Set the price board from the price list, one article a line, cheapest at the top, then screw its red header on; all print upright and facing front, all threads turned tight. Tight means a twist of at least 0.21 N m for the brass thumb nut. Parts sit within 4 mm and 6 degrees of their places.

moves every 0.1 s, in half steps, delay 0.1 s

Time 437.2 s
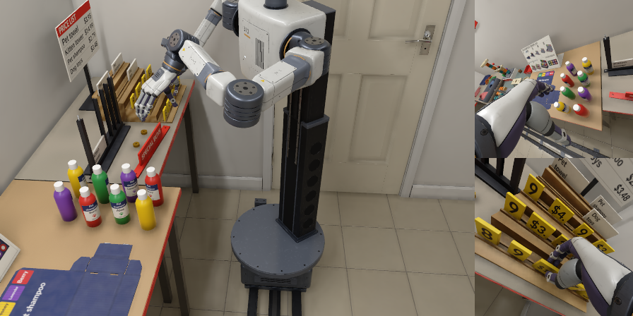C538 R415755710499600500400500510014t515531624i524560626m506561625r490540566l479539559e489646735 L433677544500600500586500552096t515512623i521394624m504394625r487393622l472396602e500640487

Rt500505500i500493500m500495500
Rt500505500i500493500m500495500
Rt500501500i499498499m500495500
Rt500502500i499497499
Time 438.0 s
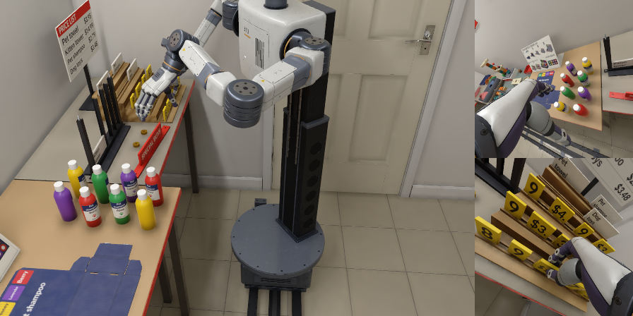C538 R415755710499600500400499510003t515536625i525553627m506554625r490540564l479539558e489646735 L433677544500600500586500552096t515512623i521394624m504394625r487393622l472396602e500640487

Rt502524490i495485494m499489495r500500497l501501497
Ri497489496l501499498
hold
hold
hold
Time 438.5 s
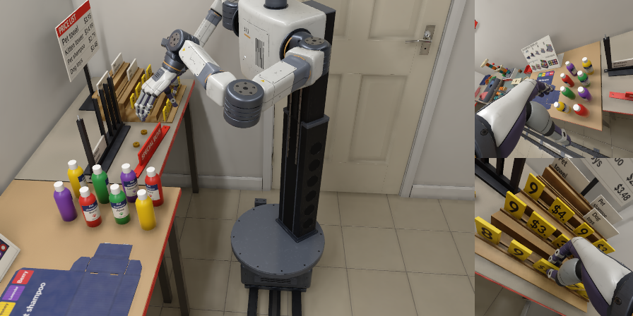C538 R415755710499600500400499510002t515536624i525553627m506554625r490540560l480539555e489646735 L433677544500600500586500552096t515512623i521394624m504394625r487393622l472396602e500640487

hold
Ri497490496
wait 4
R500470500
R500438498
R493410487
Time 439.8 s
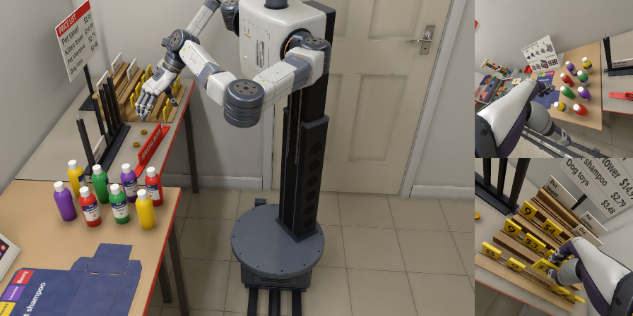C538 R412735704500600501400499510002t515537624i525554626m506554626r490540560l480539555e488632735 L433677544500600500586500552096t515512623i521394624m504394625r487393622l472396602e500640487

R443444413504500501500
R443442413
R445442413502500501500
R443442411504500501500
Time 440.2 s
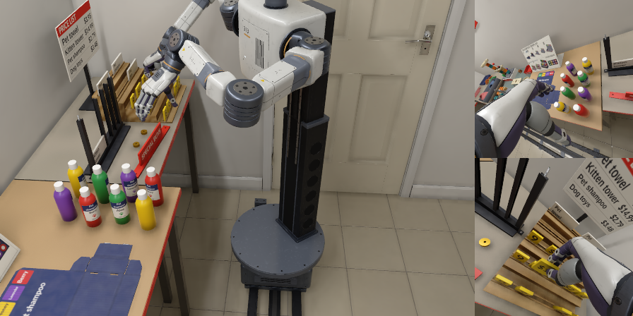C538 R401724687499600503400499510002t515537624i525554626m506554626r490540560l480539555e477633733 L433677544500600500586500552096t515512623i521394624m504394625r487393622l472396602e500640487

R445444413
R443442411504500501500
R444442415504500501500
R443442413
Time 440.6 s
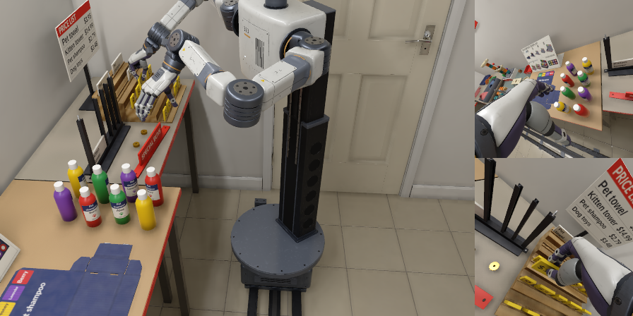C538 R390713670499600506401498510002t515537624i525554626m506554626r490540560l480539555e462637729 L433677544500600500586500552096t515512623i521394624m504394625r487393622l472396602e500640487

R446442415504500501500
R445440411
R443442411504500501500
R443442411e416504428
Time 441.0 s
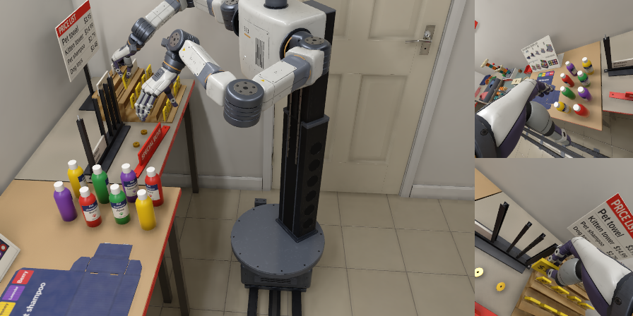C538 R379701653499600509401498510002t515537624i525554626m506554626r490540560l480539555e445642719 L433677544500600500586500552096t515512623i521394624m504394625r487393622l472396602e500640487

R443446413504500501500e418496421
R443460411504500501500
R442478407504500501500
R449494418504500501500
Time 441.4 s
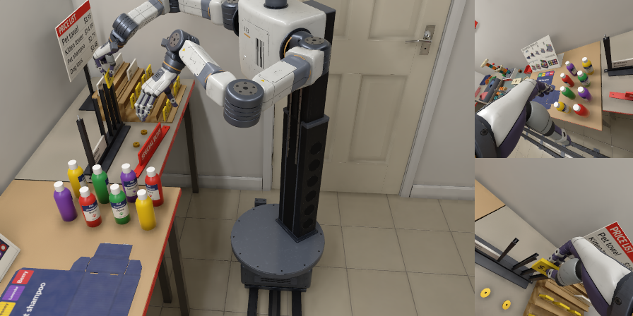C538 R367691636498599511401497510002t515537624i525554626m506554626r490540560l480539555e429642704 L433677544500600500586500552096t515512623i521394624m504394625r487393622l472396602e500640487

R459504434
R477504465
R491502488
hold
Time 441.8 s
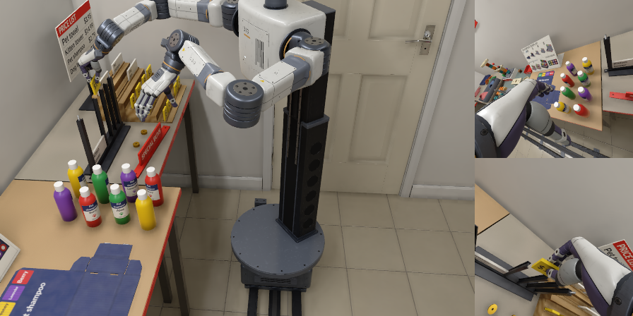C538 R359690622499599514400497510002t515537624i525554626m506554626r490540560l480539555e420643690 L433677543500600500586500552096t515512623i521394624m504394625r487393622l472396602e500640487

hold
hold
R502504500501502504500
R504508501500506508500
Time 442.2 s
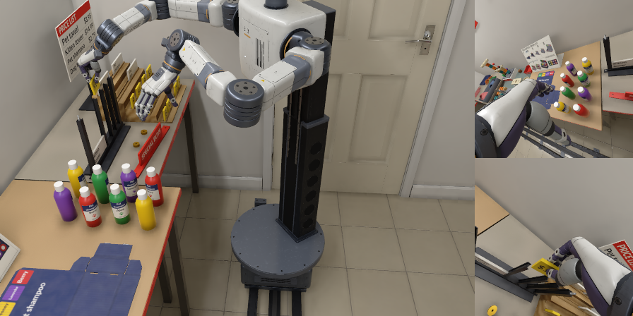C538 R359690622498599513401497510002t515537624i525554626m506554626r490540560l480539555e420643690 L433677544500600500586500552096t515512623i521394624m504394625r487393622l472396602e500640487

R505512503
R502512501501502504500
R500514500
R500514498
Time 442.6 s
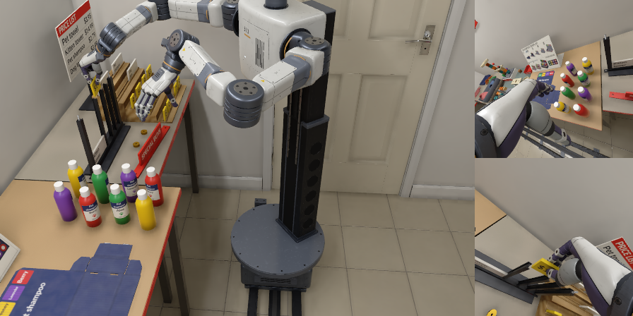C538 R359692623494599514401493512002t515537624i525554626m506554626r490540560l480539555e420644690 L433677544500600500586500552096t515512623i521394624m504394625r487393622l472396602e500640487

R499510494
R500504492498500499500
R500502498492500500500
R501504506484500502500
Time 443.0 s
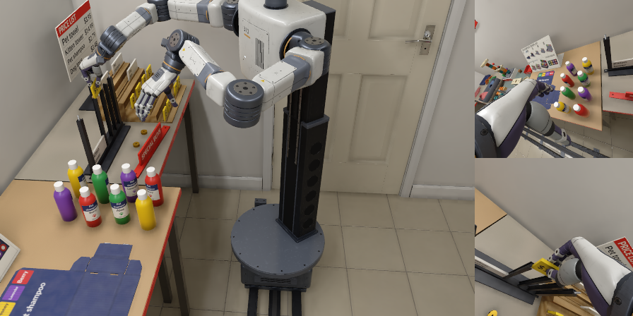C538 R359694622494599514401493512002t515537624i525554626m506554626r490540560l480539555e419645689 L433677544500600500586500552096t515512623i521394624m504394625r487393622l472396602e500640487

R501508512480500503500
R501514512482500500500
R500526508488500501500
R501542504
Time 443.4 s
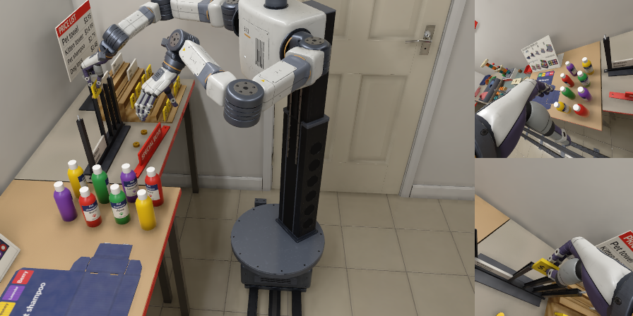C538 R359696623494600502401493513002t515537624i525554626m506554626r490540560l480539555e423646695 L433677544500600500586500552096t515512623i521394624m504394625r487393622l472396602e500640487

R500568502e499512496
R500584500
R500562500
R500526502
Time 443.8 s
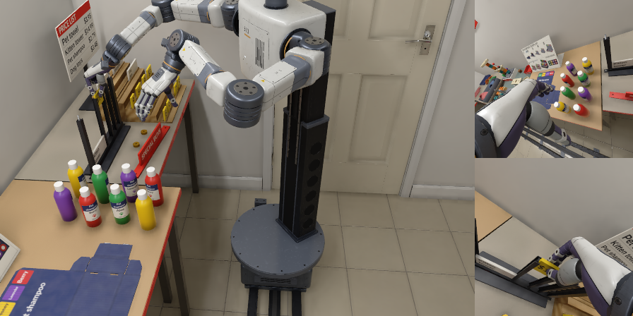C538 R359707623493600500401493513002t515537624i525554626m506554626r490540560l480539555e423648695 L433677544500600500586500552096t515512623i521394624m504394625r487393622l472396602e500640487

hold
hold
hold
R500500500
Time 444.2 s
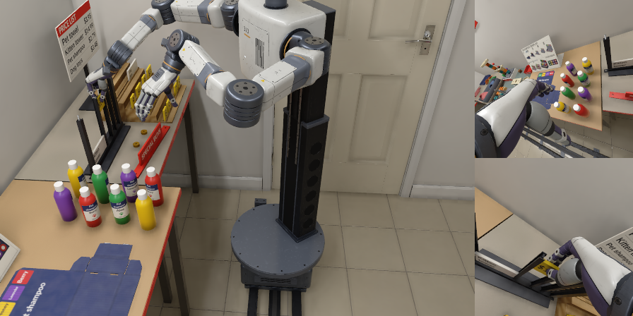C538 R359711623493600500401493513002t515537624i525554626m506554626r490540560l480539555e423649695 L433677544500600500586500552096t515512623i521394624m504394625r487393622l472396602e500640487

Rt502518493i498492497m499492496l500499500
Rt500506498i499497499m500497499l500499500
Rt500499500i500501500m500501500l500501500
Rt500497500i500503500m500503500l500501500
Rt500495500i500506500m500505500
Rt500484499i500518498m500517499r500500502l500500502
Rt500487500i499516499m500515500r500501503
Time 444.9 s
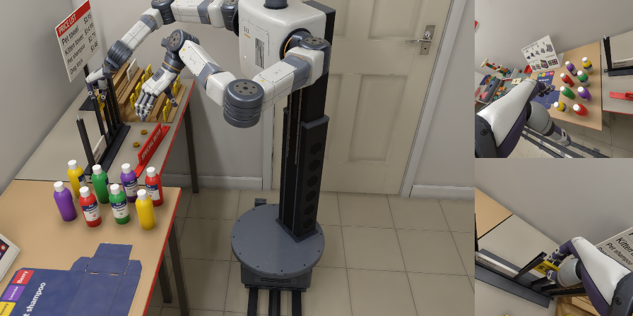C538 R359711623493600500401493513009t515533624i525557626m506558626r490540560l479539555e423649695 L433677544500600500586500552096t515512623i521394624m504394625r487393622l472396602e500640487

Rt500492500m500510499r500501503
Rt500499500i499503500m500502500r500500502l500500502
Ri499500500r499500502
R500494500l500500502
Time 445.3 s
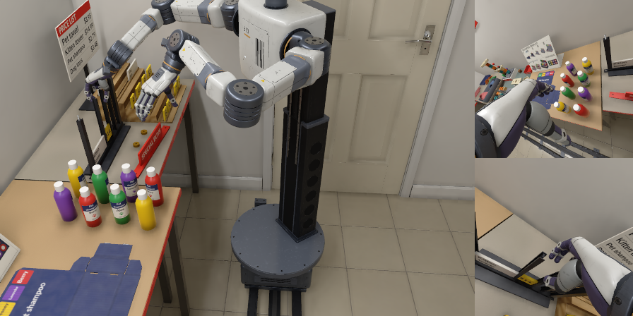C538 R359711623493600500401493513036t515521624i524573625m506572625r490541564l479539557e423649695 L433677544500600500586500552096t515512623i521394624m504394625r487393622l472396602e500640487

R500470502r500500502
R502442508
R511428534501500498500l501500501
R522432563
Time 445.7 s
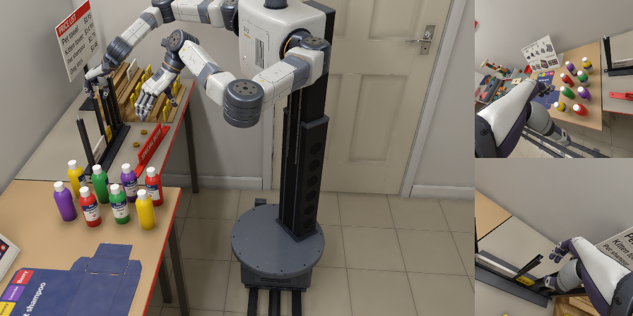C538 R359706624493600500401493513035t515522624i524572625m506572625r490541566l478539559e424648696 L433677544500600500586500552096t515512623i521394624m504394625r487393622l472396602e500640487

R531452591499498496500
R535468605499498496500
R535482609499498496500
R535488609501498496500
